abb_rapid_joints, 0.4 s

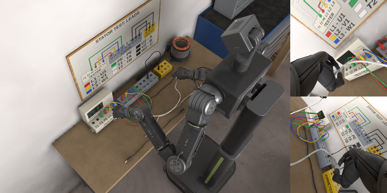R joints -12 20 -42 127 -27 -49 16, 389 -32 978, 52 -5 -85, 73 55 41, 2, tips 15 28 91, 16 47 92, 5 37 53, -8 35 47, -18 35 43. L joints -21 35 15 128 8 -62 30, 427 406 1025, 25 20 -95, -91 -28 -30, 3, tips 13 -28 90, 15 -48 92, 6 -38 52, -9 -37 47, -19 -35 43. Torso joints 879. Base. Camera -181 824 2383, 37 -38 -85, -72 -70 1
T_ROB_R: MoveAbsJ [-11.6,19.9,-41.6,127.3,-26.9,-49.1,15.9], vmax, fine, tool0;
T_ROB_R: g_MoveTo 1.9;
T_ROB_R: Set_thumb [15.0,27.9,91.2];
T_ROB_R: Set_index [15.6,47.4,92.1];
T_ROB_R: Set_middle [5.5,37.4,52.6];
T_ROB_R: Set_ring [-8.3,35.1,47.3];
T_ROB_R: Set_little [-18.4,34.7,42.7];
T_ROB_L: MoveAbsJ [-21.4,35.0,15.1,128.0,8.1,-61.9,30.1], vmax, fine, tool0;
T_ROB_L: g_MoveTo 2.6;
T_ROB_L: Set_thumb [13.2,-27.9,90.4];
T_ROB_L: Set_index [15.4,-47.7,92.4];
T_ROB_L: Set_middle [5.7,-38.5,52.5];
T_ROB_L: Set_ring [-8.5,-36.6,46.9];
T_ROB_L: Set_little [-18.9,-34.8,42.7];
Set_torso [878.6];
Set_base [0.0,0.0,0.0];

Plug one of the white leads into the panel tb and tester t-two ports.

T_ROB_R: MoveAbsJ [-0.8,16.0,-44.5,124.1,-4.9,-49.7,15.7], vmax, fine, tool0;
T_ROB_R: g_MoveTo 0.0;
T_ROB_R: Set_thumb [18.0,51.8,73.2];
T_ROB_R: Set_index [20.7,25.5,74.0];
T_ROB_R: Set_middle [5.5,37.4,52.5];
T_ROB_R: Set_ring [-8.4,34.3,48.0];
T_ROB_R: Set_little [-18.2,34.7,42.6];
T_ROB_L: MoveAbsJ [-11.5,32.5,18.0,120.2,15.0,-62.1,35.9], vmax, fine, tool0;
T_ROB_L: g_MoveTo 0.6;
T_ROB_L: Set_thumb [16.2,-38.9,84.4];
T_ROB_L: Set_index [17.6,-37.0,85.7];
T_ROB_L: Set_middle [5.7,-38.4,52.5];
T_ROB_L: Set_ring [-8.8,-36.1,46.3];
T_ROB_L: Set_little [-18.6,-34.8,42.8];
